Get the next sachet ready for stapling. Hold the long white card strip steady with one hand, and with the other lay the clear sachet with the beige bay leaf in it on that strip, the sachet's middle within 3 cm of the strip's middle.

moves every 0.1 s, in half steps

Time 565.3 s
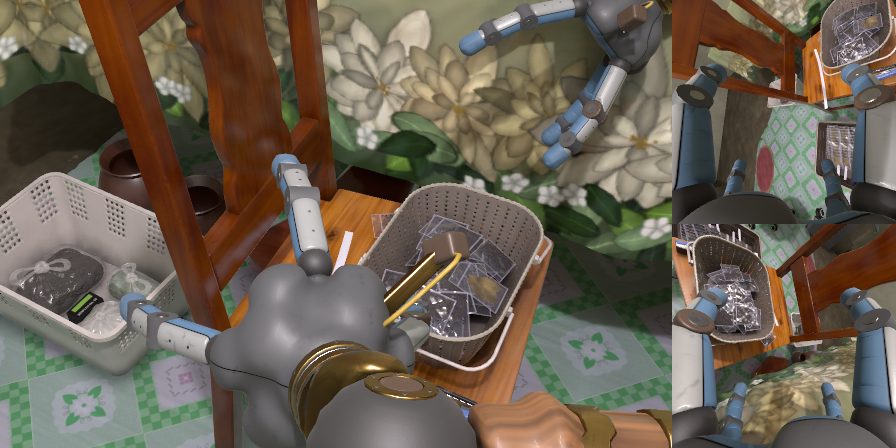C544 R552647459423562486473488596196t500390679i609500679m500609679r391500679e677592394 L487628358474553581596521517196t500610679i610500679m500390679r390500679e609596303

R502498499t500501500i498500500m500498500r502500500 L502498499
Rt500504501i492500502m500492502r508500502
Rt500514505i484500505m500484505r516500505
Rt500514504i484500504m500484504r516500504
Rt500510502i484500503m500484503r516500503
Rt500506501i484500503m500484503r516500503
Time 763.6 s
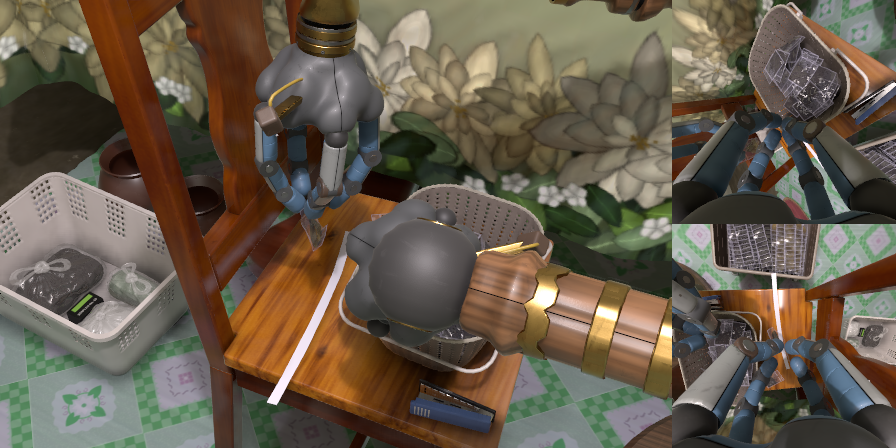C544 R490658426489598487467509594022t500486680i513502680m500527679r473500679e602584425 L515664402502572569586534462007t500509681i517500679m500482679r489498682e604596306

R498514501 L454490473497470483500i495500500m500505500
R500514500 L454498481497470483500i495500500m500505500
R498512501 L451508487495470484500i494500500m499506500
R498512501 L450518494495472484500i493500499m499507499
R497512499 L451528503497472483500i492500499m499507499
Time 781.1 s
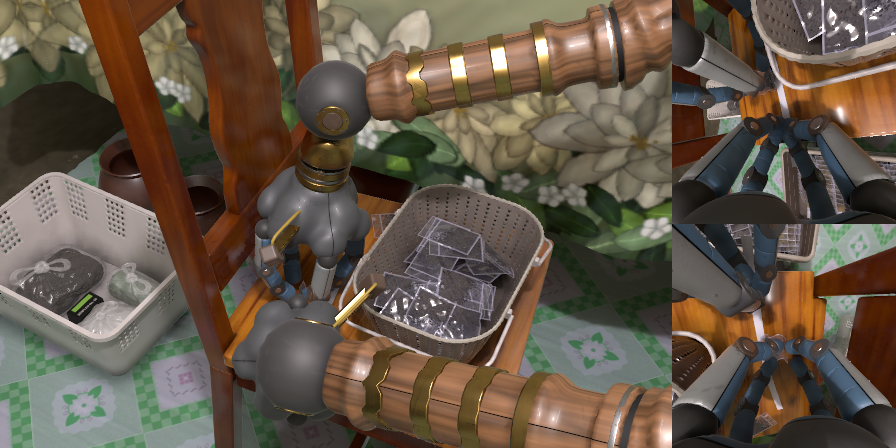C544 R486699428483599497468497595022t500486680i514502680m500527679r473500679e595592424 L484701404491577564600507505000t500508677i511501680m502491680r491498676e573604310

hold
hold
hold
hold
hold
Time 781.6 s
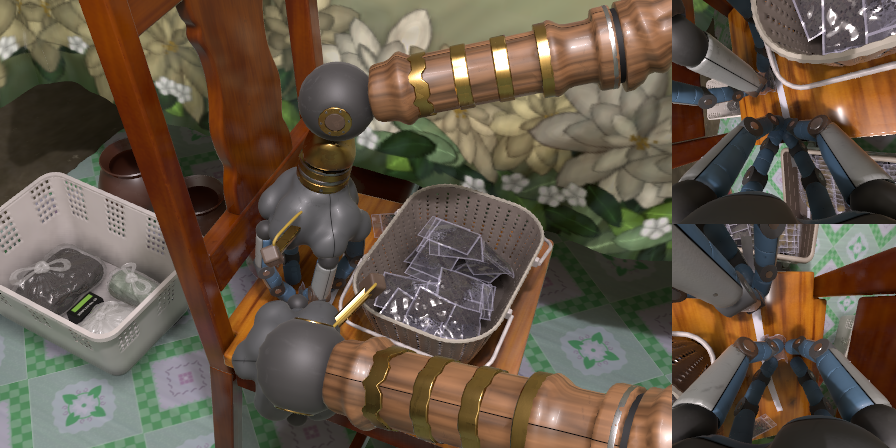C544 R486699428482598497468497595022t500486680i514502680m500527679r473500679e596592424 L484701404491577564600507505000t500508677i511501680m502491680r491498676e573604310

hold
hold
hold
hold
hold
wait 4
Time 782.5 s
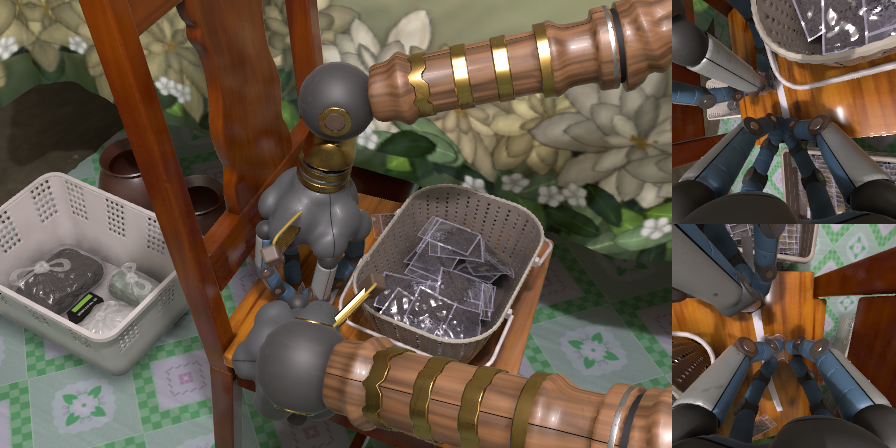C544 R486699428482598497468497595022t500486680i514502680m500527679r473500679e596592424 L484701404491577564600507505000t500508677i511501680m502491680r491498676e573604310

hold
hold
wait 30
R504500500501500497500
R506502499500500496500
R505502497497500495500
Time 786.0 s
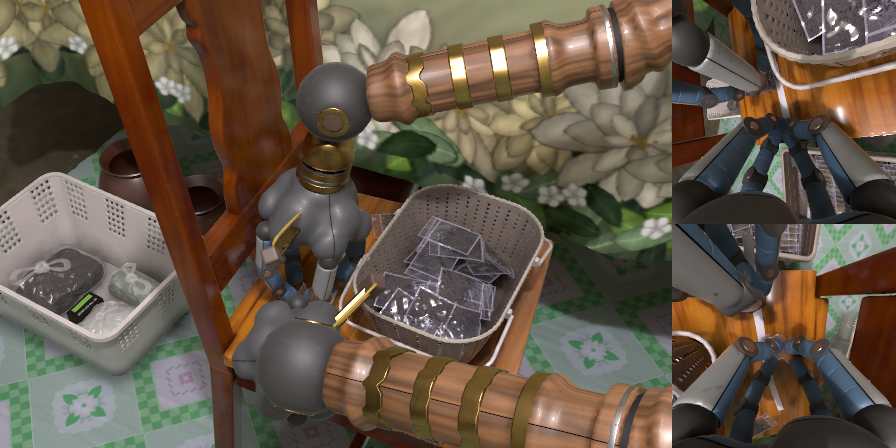C544 R486699428484599497468498595022t500486680i514502680m500527679r473500679e595592424 L484701404491577564600507505000t500508677i511501680m502491680r491498676e573604310

R505502497495500491500
R505500497496498489500
R505498497496496489500
R507498496495498491500
R505496497496498493500
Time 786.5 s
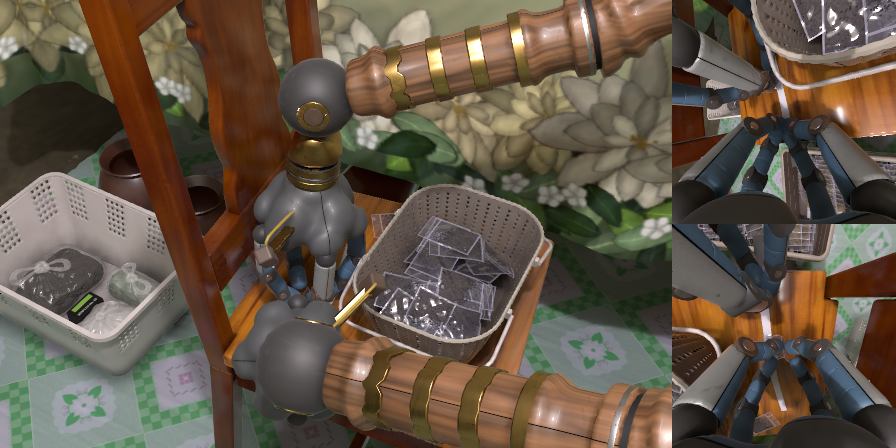C544 R488699427493599493466505594022t500486680i514502680m500527679r473500679e588588425 L484701404491577563600507505000t500508677i511501680m502491680r491498676e573604310

R505498497496498493500
R503498498497500495500
R504498500498500497500
hold
hold
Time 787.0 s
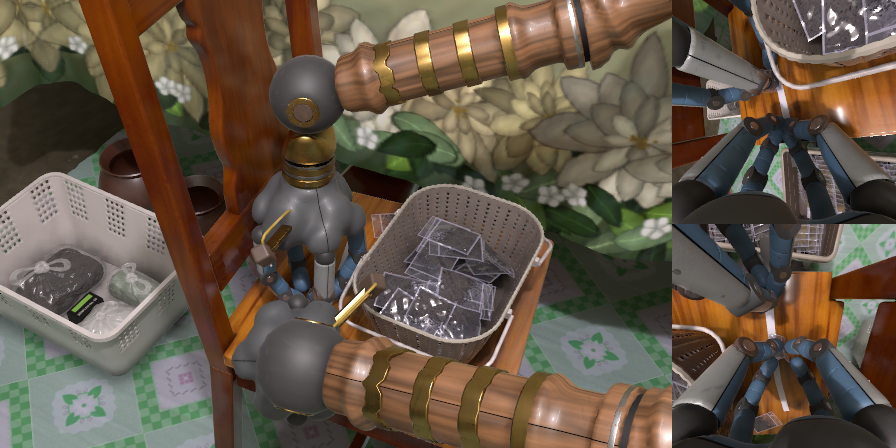C544 R489699427497599490466508594022t500486680i514502680m500527679r473500679e585586425 L484701404491577564600507505000t500508677i511501680m502491680r491498676e573604310

hold
hold
hold
hold
hold
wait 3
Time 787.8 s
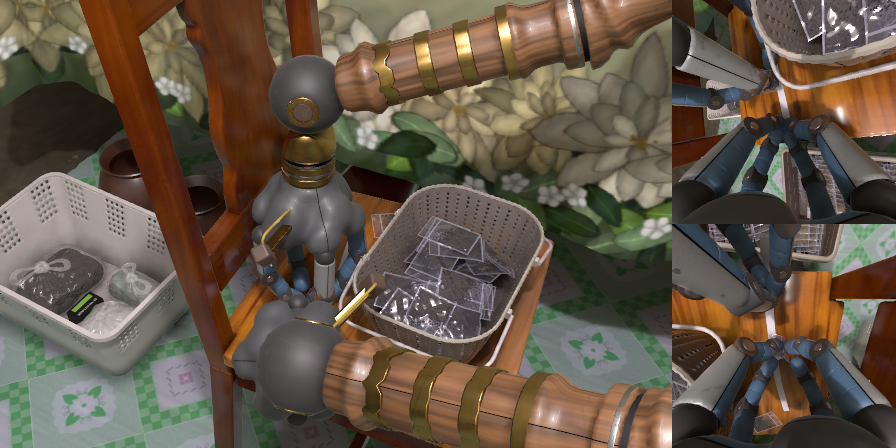C544 R489699427497599490466508594022t500486680i514502680m500527679r473500679e585586425 L484701404491577564600507505000t500508677i511501680m502491680r491498676e573604310

hold
hold
hold
hold
hold
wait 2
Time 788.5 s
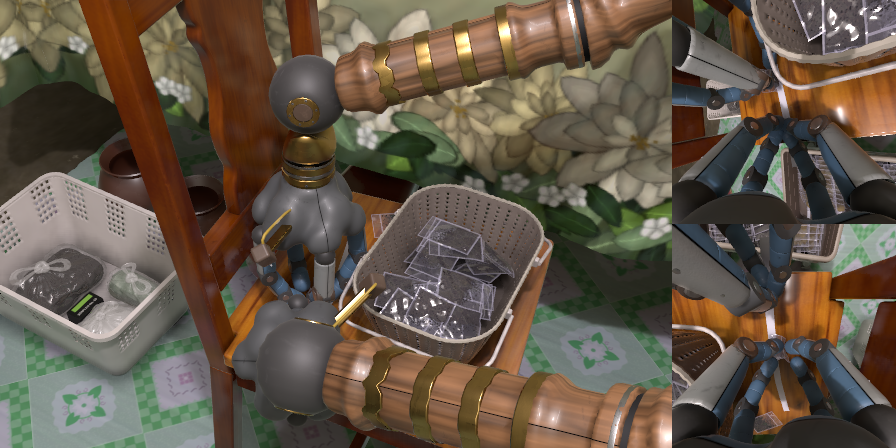C544 R489699427497599490466508594022t500486680i514502680m500527679r473500679e585586425 L484701404491577564600507505000t500508677i511501680m502491680r491498676e573604310

hold
hold
hold
hold
hold
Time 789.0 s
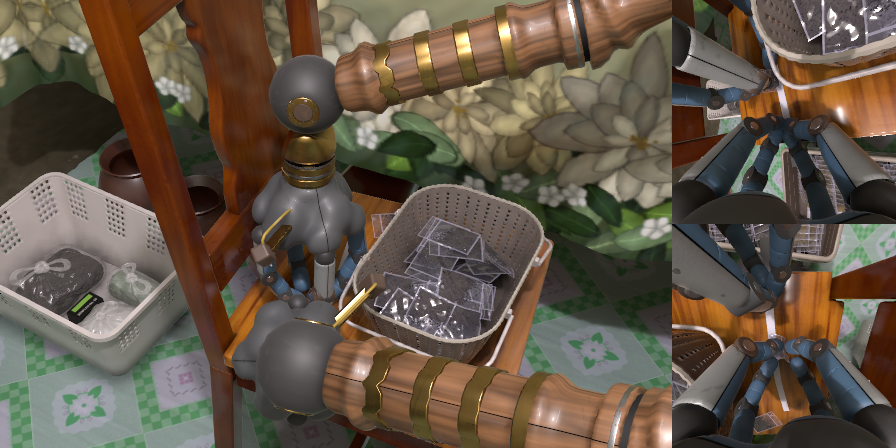C544 R489699427497599490466508594022t500486680i514502680m500527679r473500679e585586425 L484701404491577564600507505000t500508677i511501680m502491680r491498676e573604310

hold
hold
hold
hold
hold
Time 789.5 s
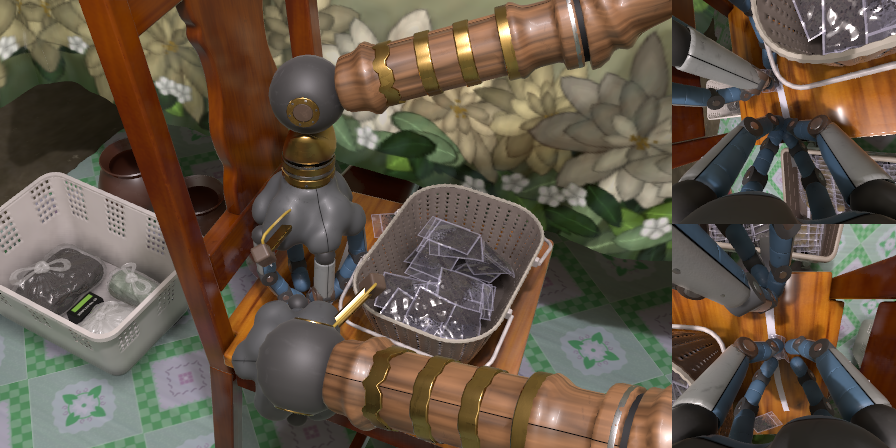C544 R489699427497599490466508594022t500486680i514502680m500527679r473500679e585586425 L484701404491577564600507505000t500508677i511501680m502491680r491498676e573604310

hold
hold
hold
hold
hold
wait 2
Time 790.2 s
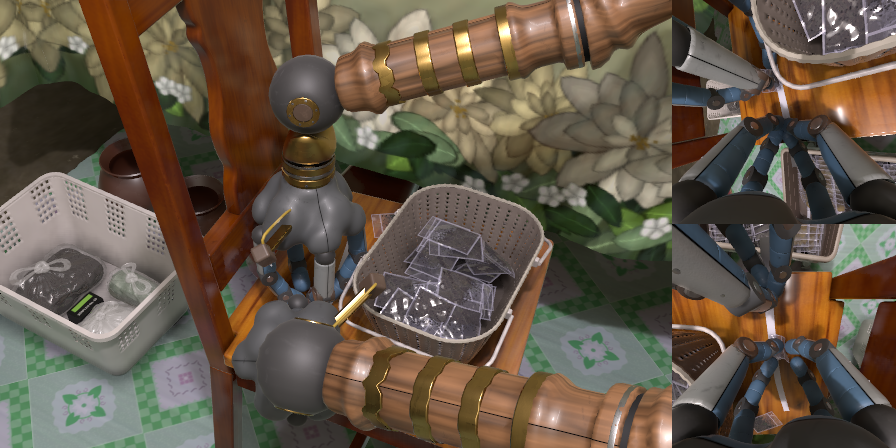C544 R489699427497599490466508594022t500486680i514502680m500527679r473500679e585586425 L484701404491577564600507505000t500508677i511501680m502491680r491498676e573604310

hold
hold
hold
hold
hold
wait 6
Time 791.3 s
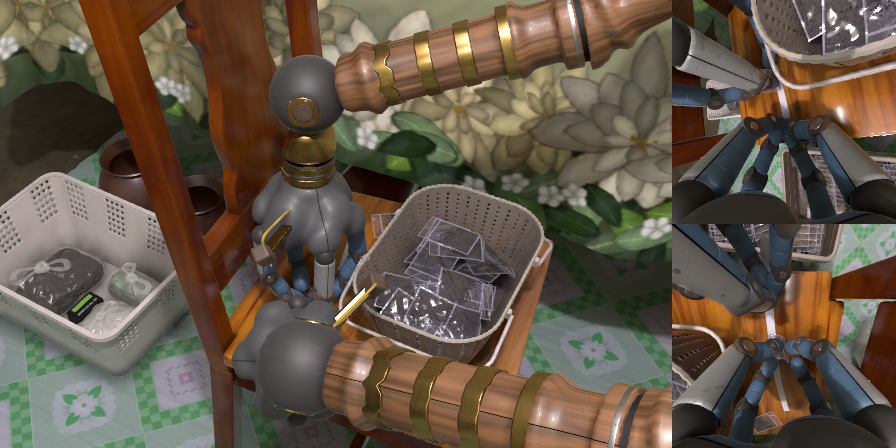C544 R489699427497599490466508594022t500486680i514502680m500527679r473500679e585586425 L484701404491577564600507505000t500508677i511501680m502491680r491498676e573604310

hold
hold
hold
hold
R501494502502500503500
R499486503501500506500
